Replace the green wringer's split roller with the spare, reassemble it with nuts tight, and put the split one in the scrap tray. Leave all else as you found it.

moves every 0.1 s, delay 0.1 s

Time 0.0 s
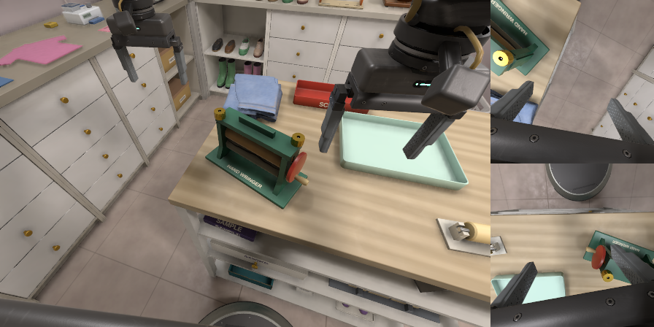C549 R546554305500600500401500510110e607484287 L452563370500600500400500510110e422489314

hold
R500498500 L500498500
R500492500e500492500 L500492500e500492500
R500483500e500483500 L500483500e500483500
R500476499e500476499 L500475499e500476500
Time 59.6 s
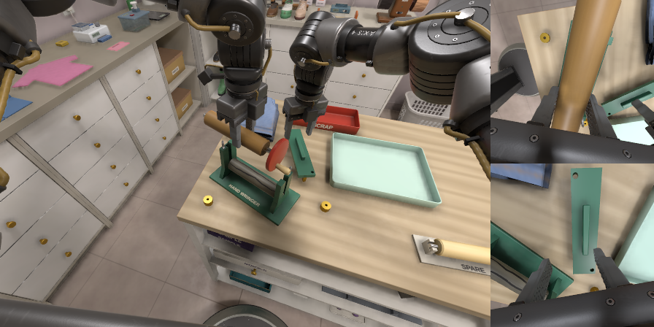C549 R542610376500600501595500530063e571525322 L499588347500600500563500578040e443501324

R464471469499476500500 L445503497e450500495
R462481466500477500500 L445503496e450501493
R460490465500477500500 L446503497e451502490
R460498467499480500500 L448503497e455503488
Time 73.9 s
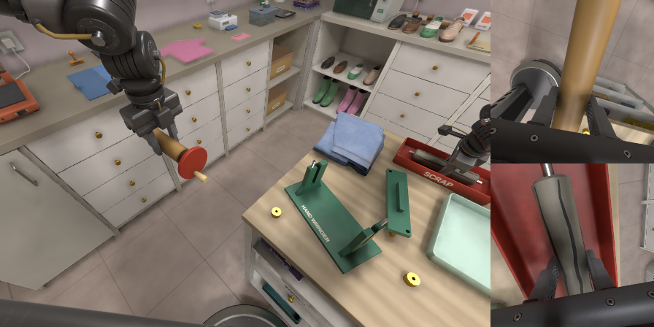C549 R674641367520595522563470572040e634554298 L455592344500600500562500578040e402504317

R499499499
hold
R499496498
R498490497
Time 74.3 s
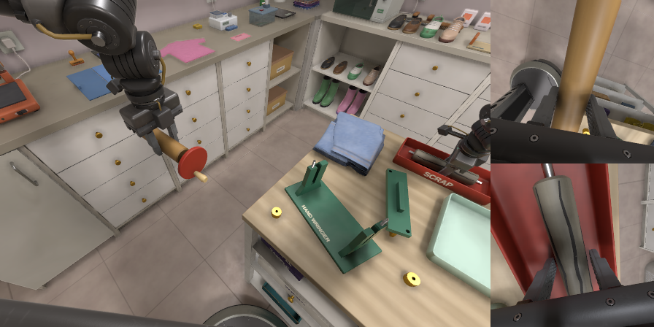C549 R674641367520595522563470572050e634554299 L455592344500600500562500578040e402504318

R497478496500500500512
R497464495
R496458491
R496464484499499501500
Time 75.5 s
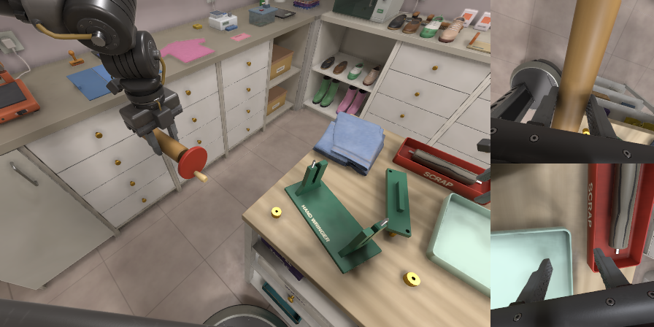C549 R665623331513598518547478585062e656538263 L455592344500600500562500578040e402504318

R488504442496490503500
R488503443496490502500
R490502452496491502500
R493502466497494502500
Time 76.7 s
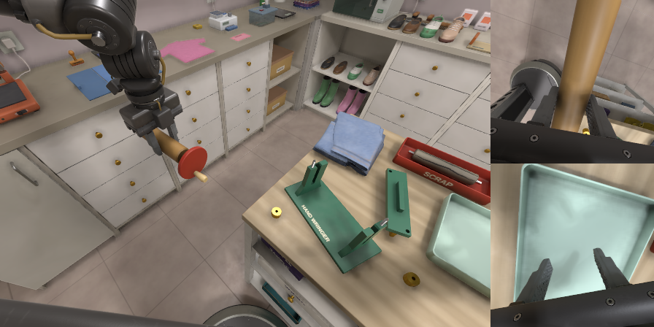C549 R656625293504599511527488596062e663551227 L455592344500600500562500578040e402504318

R498500486499498500500e499497487
R497501484499498500500e499498486
R497499484499498500500e499498485
R497499486500498501500e499499487
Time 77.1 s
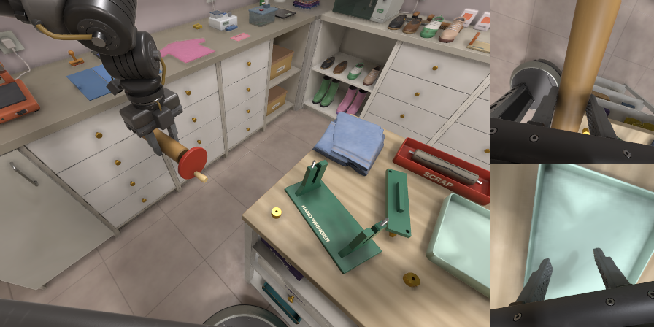C549 R655626287503599510524489596062e663551222 L455593344500600500562500578040e402504318

R497501486e499500486
R497501485499499501500e498498485
R497501484e498496487
R498500489
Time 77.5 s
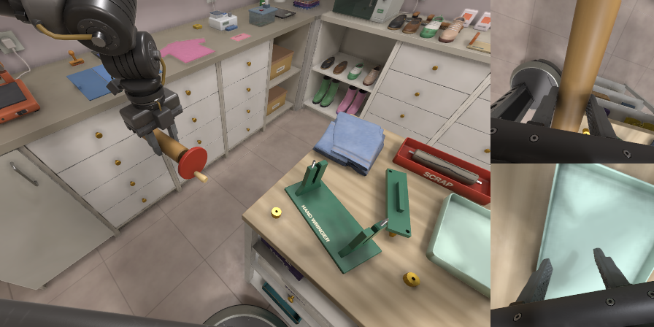C549 R654626281502600510522490597062e662550217 L455592344500600500562500578040e402504318

hold
hold
hold
B500500499
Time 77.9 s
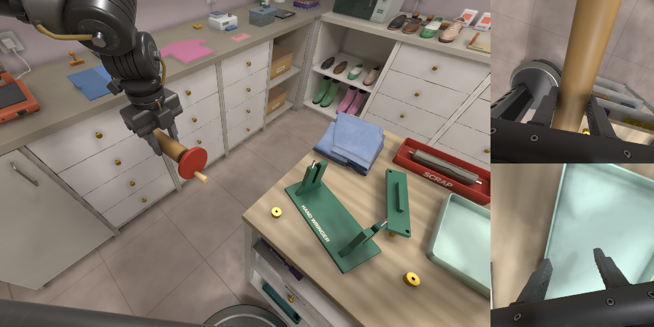C549 R654626280502600509522490597062e662549215 L455593344500600500562500578040e402504318

B500500490
B500500476
R501500499 B500500458
R502501498 L503498500 B500500445
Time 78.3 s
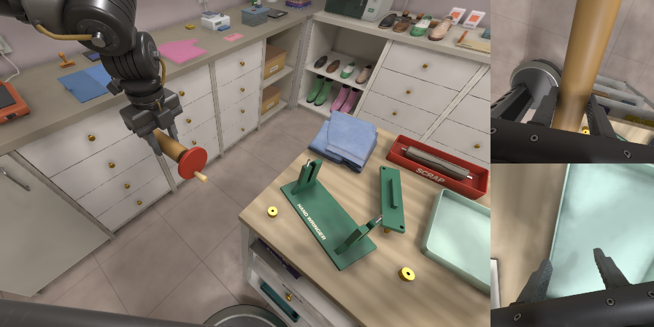C549 R654626280502600509522490597062e663549217 L455593344500600500562500578040e401504316

B500500434
R501500498 B500500429
L500498499 B500500427
R500499499 L500498499 B500500430
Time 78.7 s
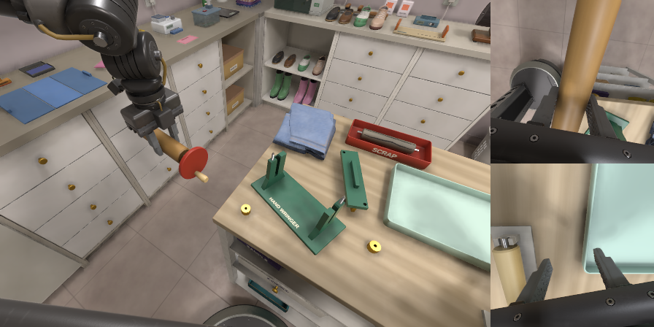C549 R654626279502600509522491597062e662549219 L455593345500600500562500578040e400504315

B500500437
B500500449
B500500463
R498499501 L498499499 B500500479
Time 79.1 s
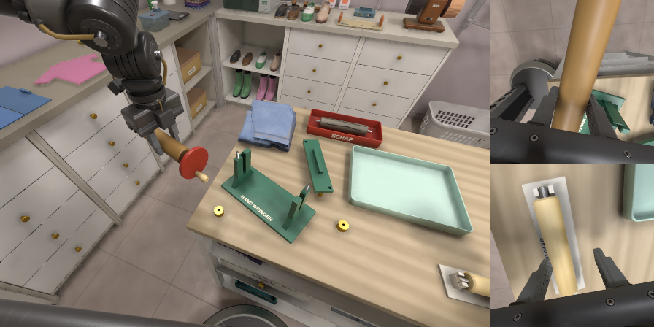C549 R654626279502600510522490597062e661549214 L455592345500600500562500578040e403504318

L497499499
R498499502
hold
hold
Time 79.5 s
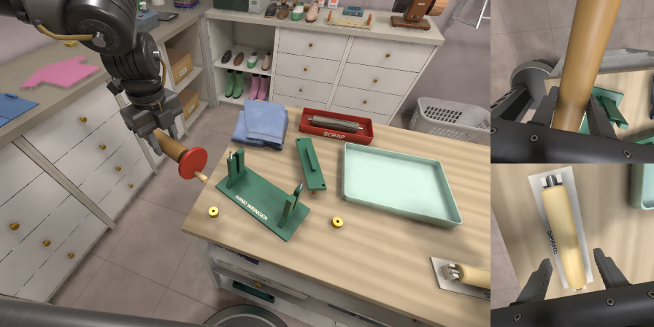C549 R654626280502600510522490597062e662549215 L455593344500600500562500578040e403504318

hold
hold
hold
hold
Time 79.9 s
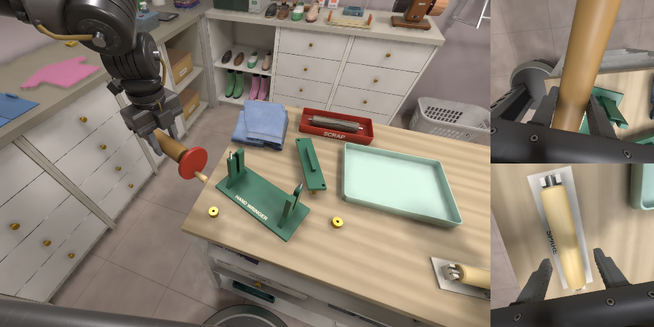C549 R654626280502600509522490597062e662549215 L455593344500600500562500578040e402504318

R499503499498500500500
R500508498496500501500
R500513498494500501500
R499517498493501501500
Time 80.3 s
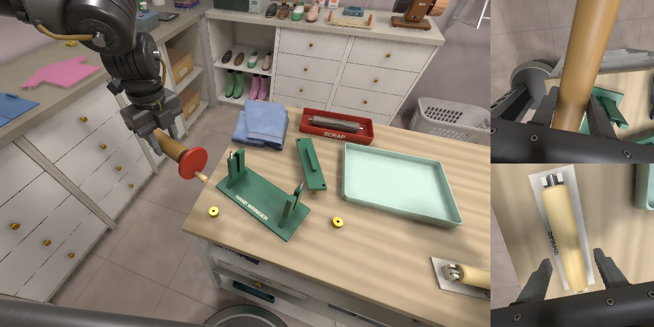C549 R654628279501600506522494597062e662550217 L455593344500600500562500578040e403504318

R499522499495501501500
R500525499
R500522499
R500515499
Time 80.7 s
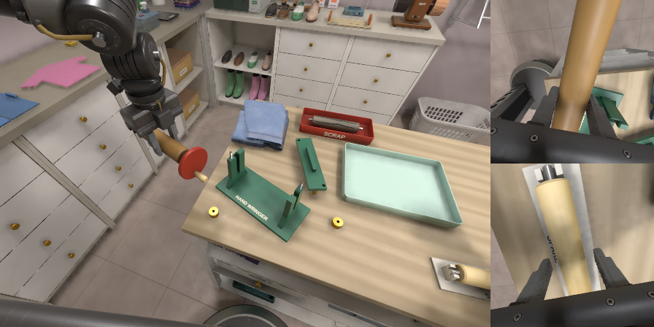C549 R654637279500600500523500597062e663551222 L455593344500600500562500578040e403504318

R500508499
hold
hold
R500499500500500500468
hold
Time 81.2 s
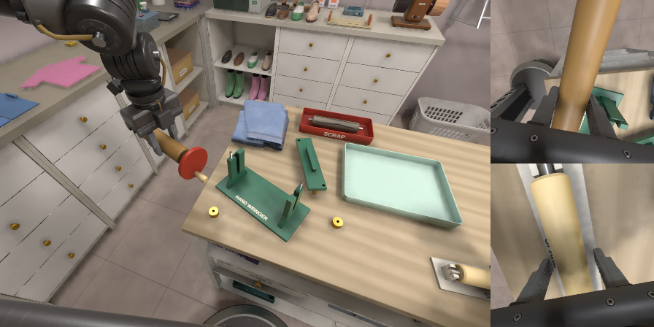C549 R654640279500600500523500597062e663551223 L455593344500600500562500578040e402504318

hold
hold
hold
hold
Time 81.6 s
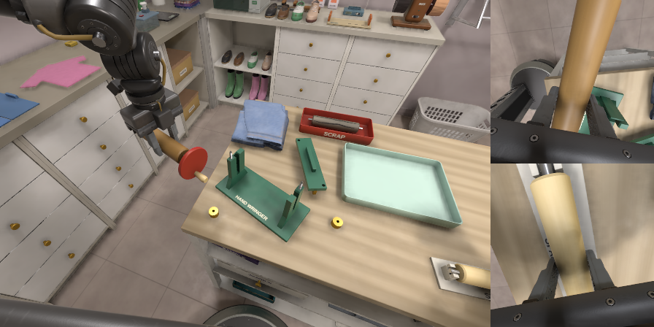C549 R654640279500600500523500597040e663551223 L455593344500600500562500578040e402504318

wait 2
R499495500502500499500
R499488500505500499500
R500477501511500498500
R500469502515500497500
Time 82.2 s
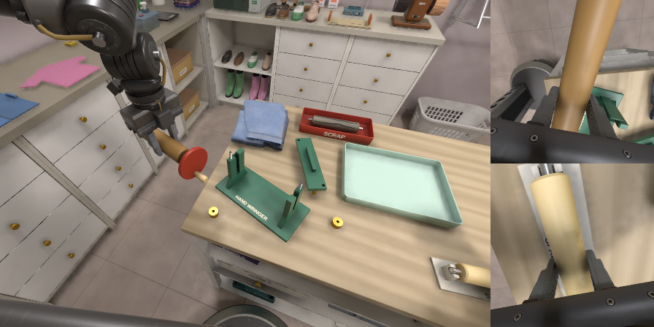C549 R653637279501600505523495597040e662550220 L455593344500600500562500578040e402504317

R498467507516500496500
R496471513515501497500
R494480519512501498500
R493489523508501499500
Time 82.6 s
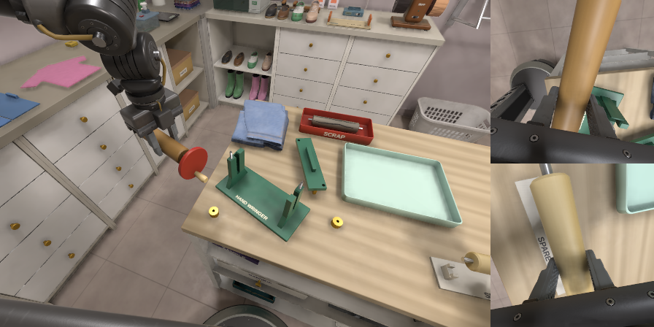C549 R653625283506596526523473594040e660548208 L455593344500600500562500578040e403504318

R487491530504502500500
R481489537502503501500
R472486540501504501500
R467485538500504501500
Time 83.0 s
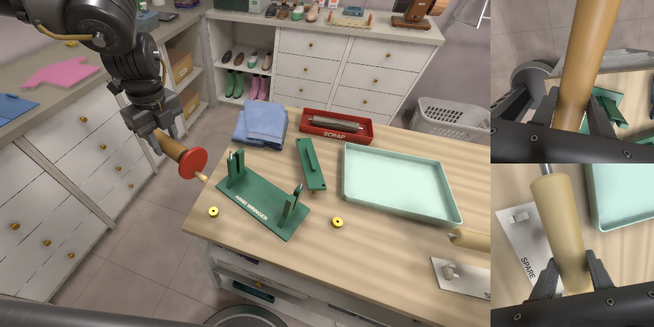C549 R647622296507595531526469591040e662549216 L455593344500600500562500578040e402504318

R468485530500504501500
R471487521500503501500
R471488517501503501500e498495536 Le500500500
R467488516500503502500e495485539 Le500500500
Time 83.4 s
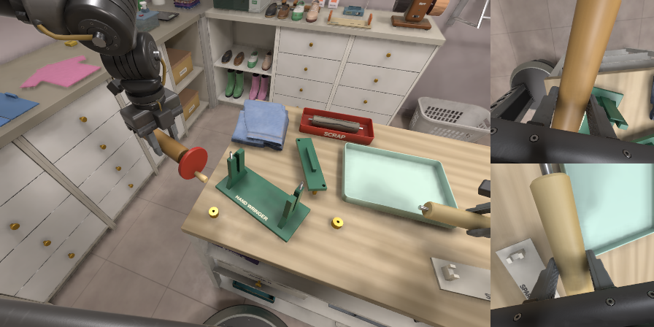C549 R633616308507595530532469589040e663549239 L455593344500600500562500578040e402504318

R460485516499504502500e492473545
R454483514498504502500e486468551
R449481512496505502500e480463557
R447481511495505503500e472456557
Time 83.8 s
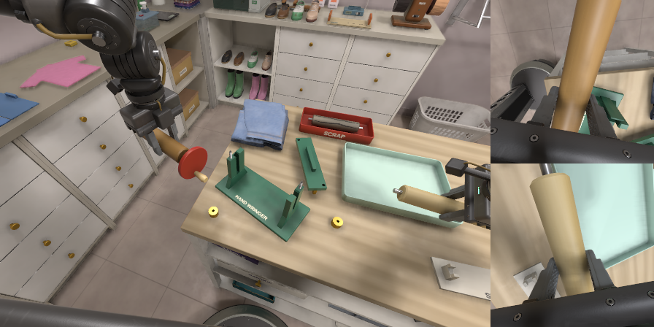C549 R617610314507596528537471588040e659541254 L455592344500600500562500578040e402504318

R446482510494505503500e466450554
R446482510494505503500e459447549
R445482510495505503500e453451545
R445483511495506503500e453462541
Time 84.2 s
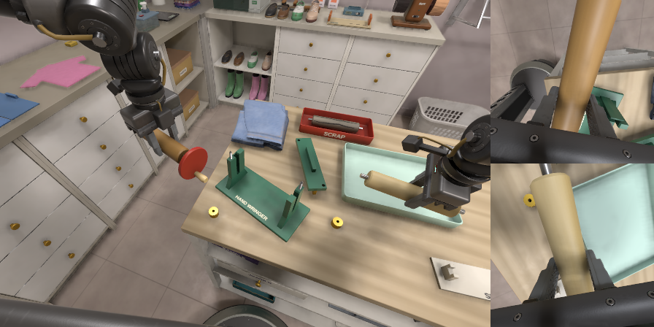C549 R596604318505598520545480587040e646522276 L455593344500600500562500578040e402504318

R444485511495506503500e454474538
R444486512494505503500e454481536
R444488513494505503500e454484533
R445490514495505503500e453490531
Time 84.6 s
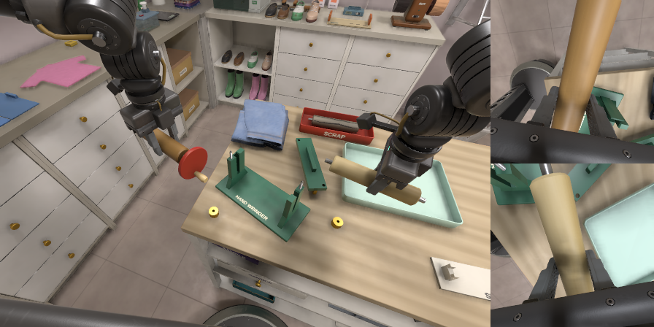C549 R574598323504599511552488585040e627509293 L455592344500600500562500578040e402504318

R444492514495505503500e451494529
R444494514495505502500e452496526
R444496514495505502500e450499524
R446497515496505502500e451501521
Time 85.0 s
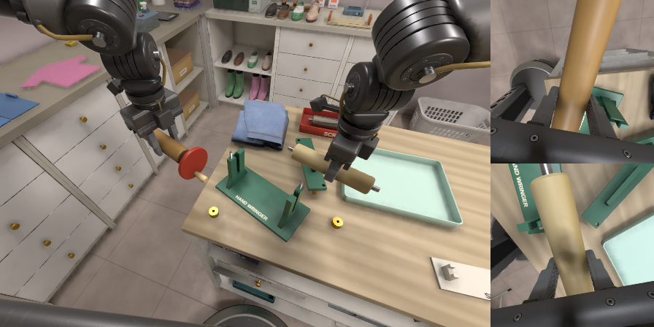C549 R548596330501600502559497581040e602506307 L455593344500600500562500578040e403504318

R446499515497505501500e450502519
R447499516499504501500e449502515
R448500515501503501500
R456499513501502500500
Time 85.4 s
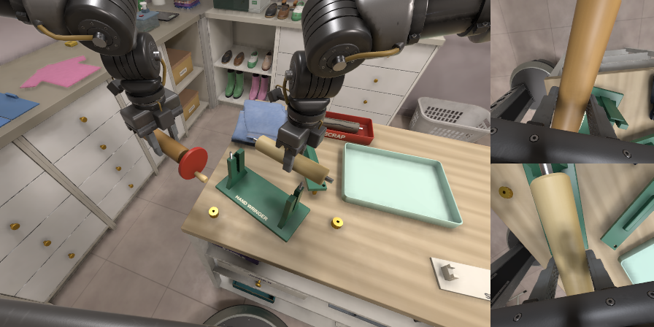C549 R529596335500600499564500577040e585507313 L455593344500600500562500578040e402504318

R468499509
R482498505
hold
R500498500
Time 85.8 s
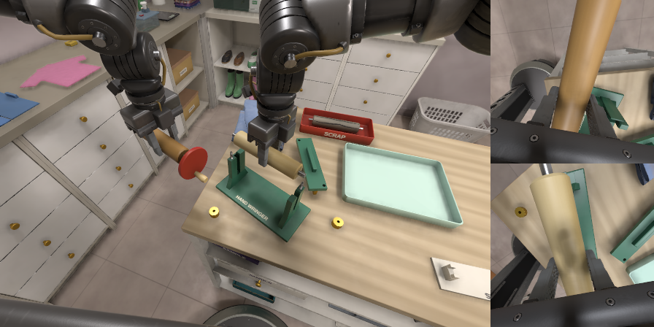C549 R517596339501600500565500576040e572508315 L455593344500600500562500578040e403504318

hold
hold
R500499499
hold
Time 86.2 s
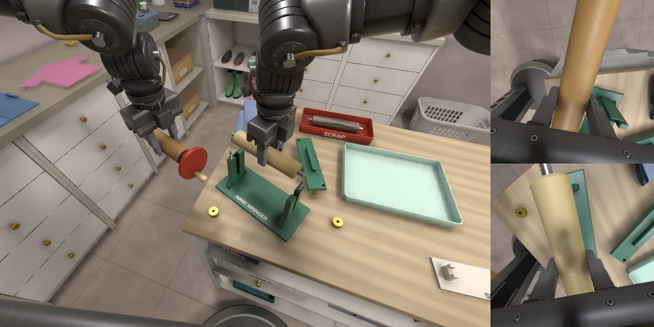C549 R517596339500600500565500576040e571508315 L455593344500600500562500578040e402504318

hold
hold
R501498498
hold
hold
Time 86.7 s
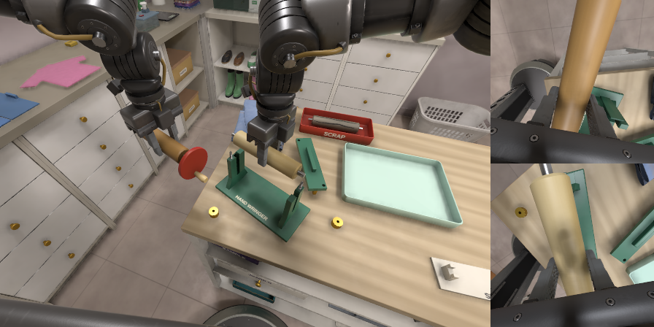C549 R517596339500600500565500576040e571508315 L455593344500600500562500578040e402504318

hold
R500505499
R500513499
R500525499500500501500
R500532499
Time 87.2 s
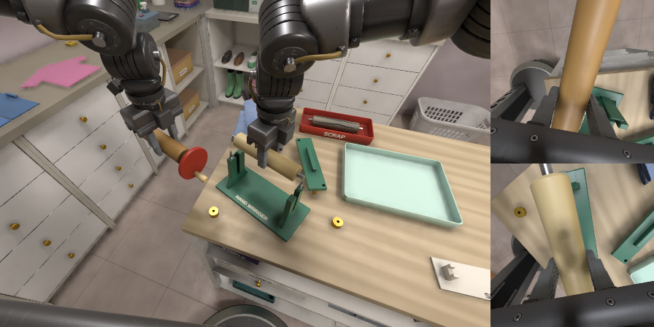C549 R517599338501600500565500576040e571510316 L455593344500600500562500578040e402504318

R500531499
R500526499
R500521499
R500521499
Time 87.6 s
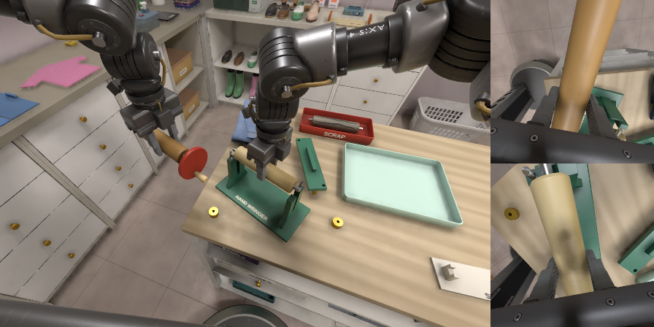C549 R517611338500600500565500576040e571518319 L455593344500600500562500578040e402504318

R500524500
R500530499
R500533499
R500532499
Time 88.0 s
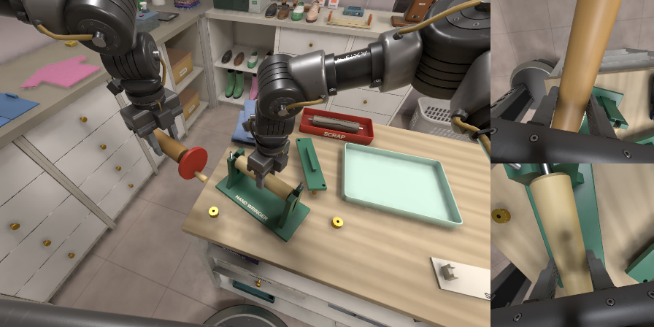C549 R517622339500600500565500576040e570526322 L455593344500600500562500578040e402504318

R500526499e496518504
R500519499e495511502
R500510499
R500504499
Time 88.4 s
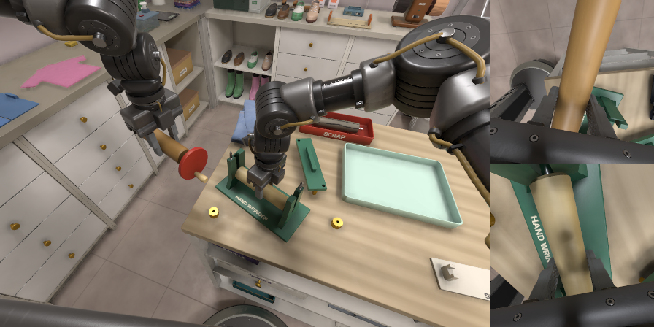C549 R517634338500600500565500576040e568534324 L455593344500600500562500578040e402504318

hold
hold
hold
R500499500500500500500
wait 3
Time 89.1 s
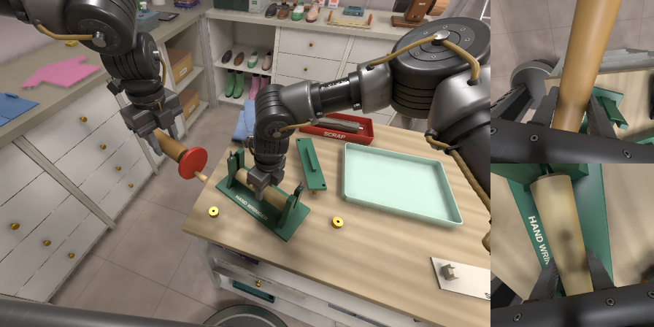C549 R517634339500600500565500576040e568534324 L455593344500600500562500578040e403504318

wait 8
R500500499500500500515
hold
hold
hold
R500499500
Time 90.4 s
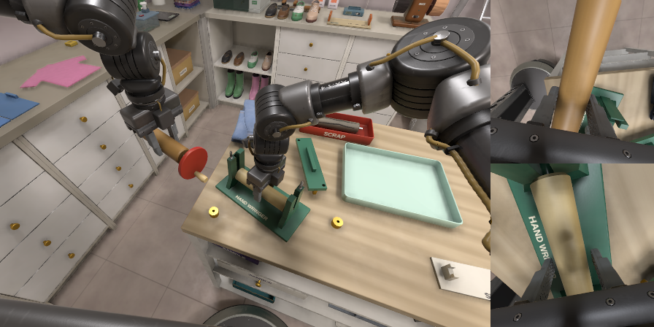C549 R517634339500600500565500576055e568534324 L455593344500600500562500578040e402504318

R500494500
R501487499
R501473499
R500460499
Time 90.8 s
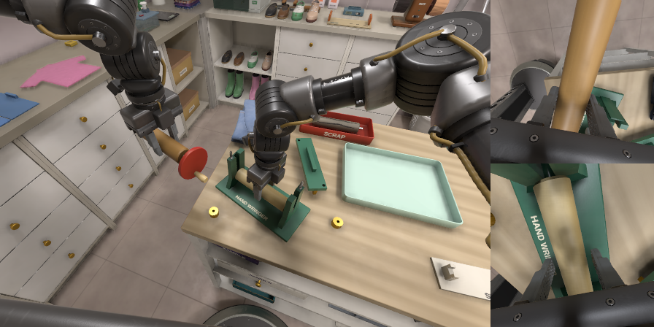C549 R517631338500600500565500576055e568533323 L455593344500600500562500578040e403504318

R500449499
R500446499 L501498499
R500445499 L507498498
R502448501500501500500 L516497497
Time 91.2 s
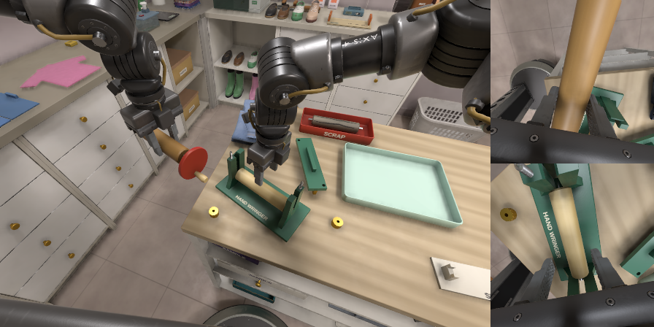C549 R517611339500600500565500576055e571520320 L455593344500600500562500578040e403504318

R508459505500503500500 L531496496
R516472511500507500500 L545495495500501500500
R527489520500513500500 L556495493
R536501528500519500481e520502499 L560496493500501500500e551494510
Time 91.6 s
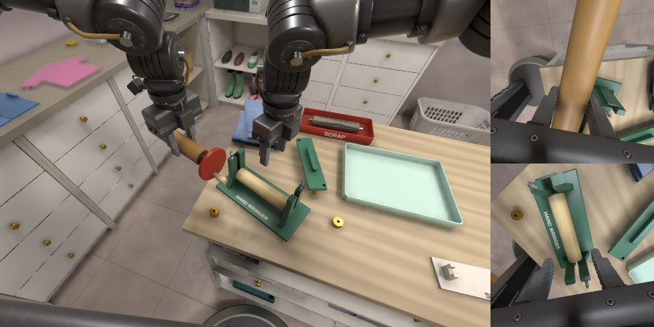C549 R521595342500600500570500572055e574509316 L469592343500600500562500578040e412503321

R541512532500522500500 L560497492500501500500e553495507
R541517532500523500500 L559498492500502500500e553498505
R538525530500523500500 L559498492e554500503
R535532527500523500500 L558499492e554502501
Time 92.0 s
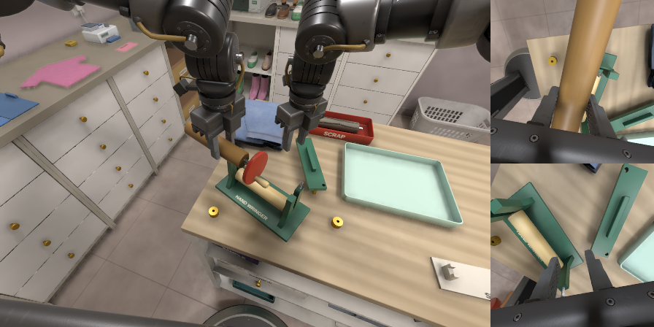C549 R537600354500600500588500547036e582512316 L493591340499600500564501577040e433501325

R533537525501523500500 L556501492500501499500e552503498
R531539524501523499500 L552502493
R529538523501521499500 L541502495
R526534521501518500500 L527501496
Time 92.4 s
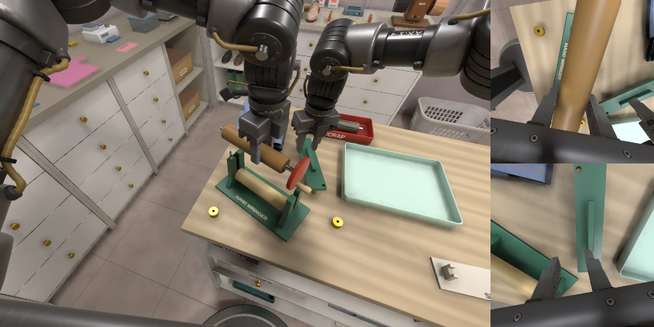C549 R551618366500600500599500513036e587528320 L516592337500600500565500576040e458504324

R519526516501511500500 L512500498
R512517510500505500500
R505507505
hold
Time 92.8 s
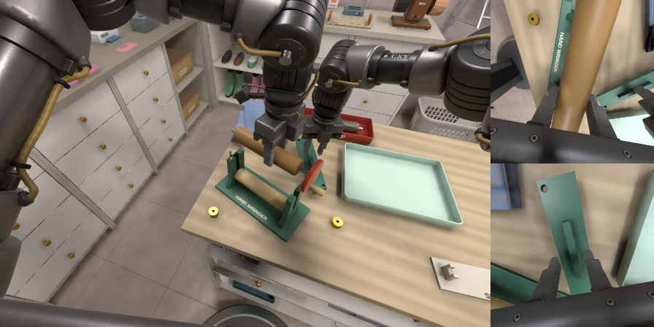C549 R557626371500600500600500502036e588534321 L520593336500600500565500576040e461504323

R500499500
L500498499
hold
hold
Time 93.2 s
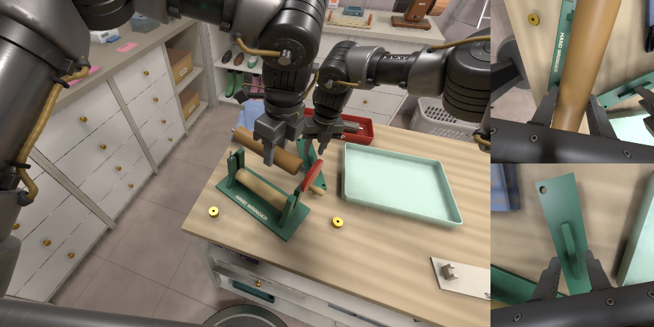C549 R558626371500600500600500503036e588534322 L520593336500600500565500576040e461504323

hold
R499499500
R499499500
L500498499
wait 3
R500503499 L499504499
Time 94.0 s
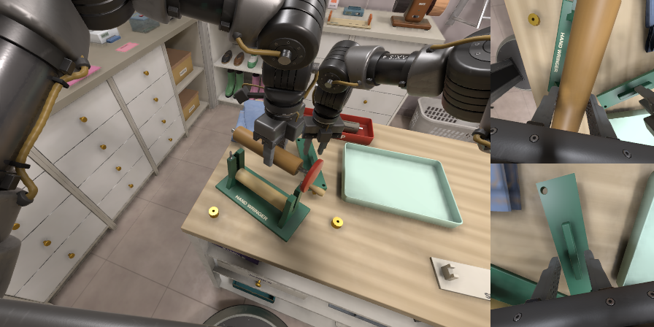C549 R557626371500600500600500503036e588534322 L520592336500600500565500576040e461504323

R500508499 L499513499
R500514499 L500526499
R500517500 L500535500
R500516500 L500536500
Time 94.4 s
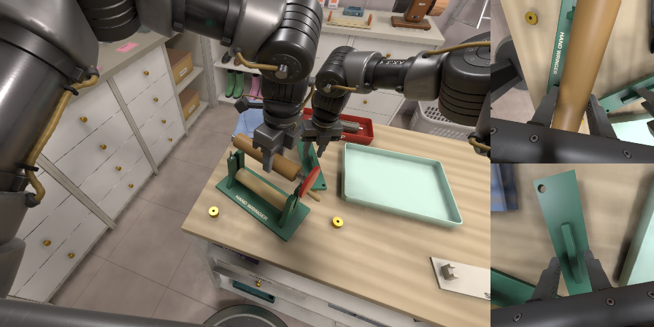C549 R557630371500600500600500503036e588538322 L520602336500600500565500576040e462511327

R500512500 L500532500
L500524499501500500500e506514504
R500502499 L500521499e506512503
L500521499e505513503
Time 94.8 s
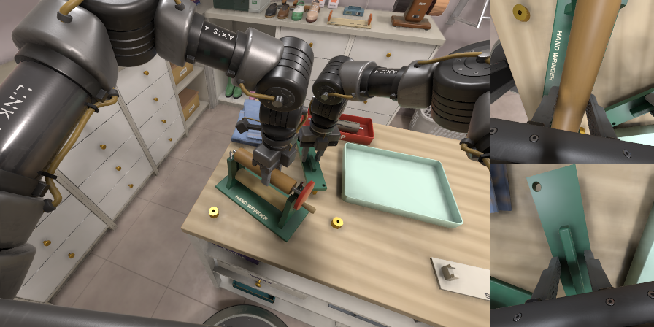C549 R557634371500600500600500503036e587540322 L520613336500600500565500576040e464517329

L500523499
L499521500500500500500
L499517500
L500510499
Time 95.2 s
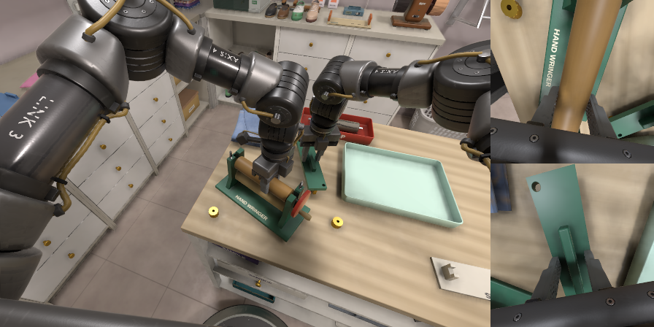C549 R557634371500600500600500503036e587540322 L520622336500600500565500576040e465523330

L500504499
L500500499
hold
hold
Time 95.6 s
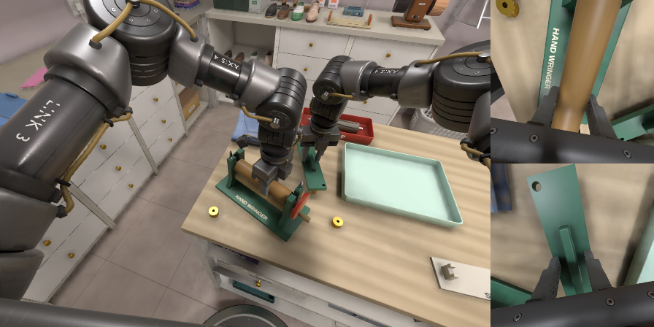C549 R558634371500600500600500503036e588540323 L520624336500600500565500576040e465525331

R500499500500500500464
hold
hold
hold
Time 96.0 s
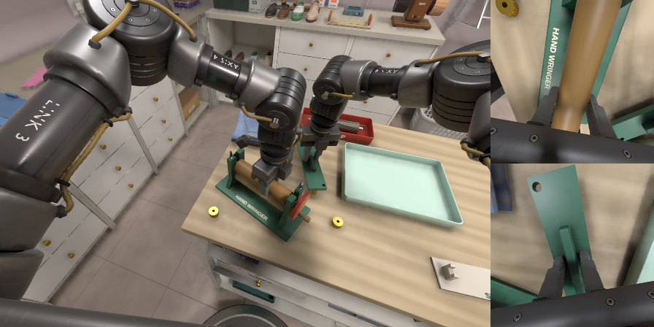C549 R558633371500600500600500503017e588540323 L520624336501600500565500576040e465525331

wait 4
L500498500500500500500
hold
hold
hold
L500500499500500500515
hold
hold
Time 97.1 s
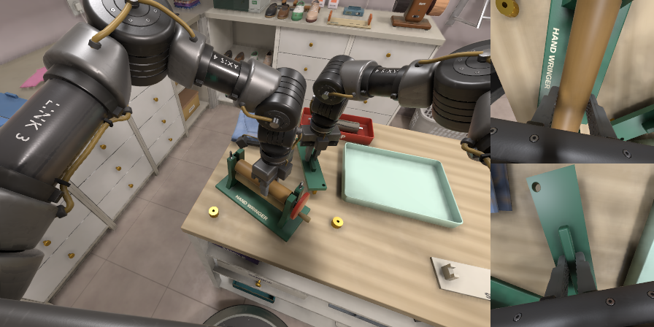C549 R558633371500600500600500503013e588540323 L520624336501600500565500576041e465525331

hold
hold
hold
R500498500 L500497500
R500492500 L500491500
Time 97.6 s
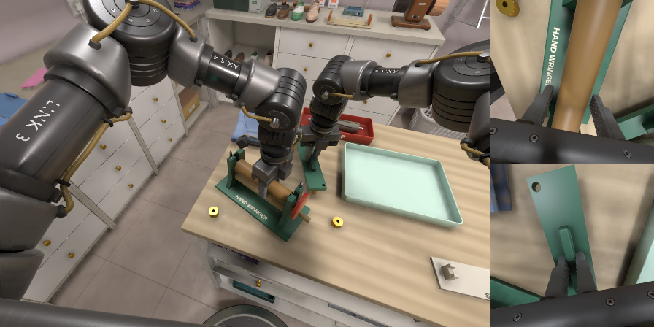C549 R558633371500600500600500503013e588540323 L520624336500600500565500576055e465525331

R500482500 L500479500
R499469499 L499464500
R498457498 L499452499
R497451497501497500500 L498446499500500501500
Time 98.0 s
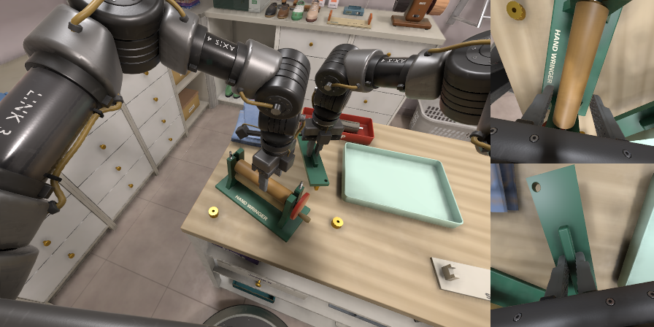C549 R557625371500600500600500503013e588536322 L520614336501600500565500576055e464520329

R494449496501493500500 L495450498500497501500e492465487
R490450492500487499500 L486463497500491500500
R484449490500482500500 L473478495500482500500
R480450487500480500500e488457486 L457494493500470500500
